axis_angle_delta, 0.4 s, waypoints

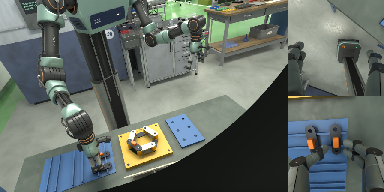R 448 -454 65, 0 1 -100, 86 -51 0, 30, tips 0 -24 146, 12 22 146, -12 23 146. L 497 260 210, 0 0 -100, 0 -100 0, 126, tips 0 75 145, 12 -74 147, -12 -74 147. Base. Camera 937 -578 680, -61 55 -58, 73 67 -14

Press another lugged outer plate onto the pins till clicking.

right position: -0.1 -0.1 -0.2; rotation: -0.68 -0.23 0.70 0.3; gripper: 3.0; thumb: 0.0 0.0 0.0; index: 0.0 0.0 0.0; middle: 0.0 0.0 0.0
left position: 0.0 0.0 0.0; rotation: -0.75 0.66 -0.03 0.1
base: 0.0 0.0 0.0
